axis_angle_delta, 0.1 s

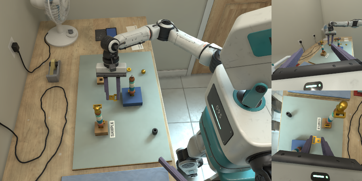R 516 -245 133, 3 34 -94, 100 -8 1, 38. L 424 175 293, 56 -83 -7, -83 -55 -6, 128. Base. Camera 488 386 1015, -7 -60 -80, -99 11 1

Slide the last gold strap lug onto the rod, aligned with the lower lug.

right position: -0.8 -1.4 2.6; rotation: 0.01 0.00 1.00 9.0; gripper: 2.8
left position: 0.0 0.0 0.0
base: 0.0 0.0 0.0
